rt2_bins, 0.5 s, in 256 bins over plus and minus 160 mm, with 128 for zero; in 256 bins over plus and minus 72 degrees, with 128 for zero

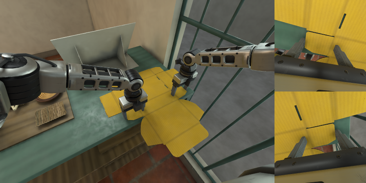R 500 -333 835, 0 1 -100, 30 -95 -1, 81. L 417 -63 835, 1 -1 -100, 30 -95 1, 81. Base. Head -12 49. Camera 116 -16 1328, 65 -14 -75, -21 -98 0

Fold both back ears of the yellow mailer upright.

0 125 138 152 116 124 128 70 131 118 151 140 132 128 70 128 128 128 128 128
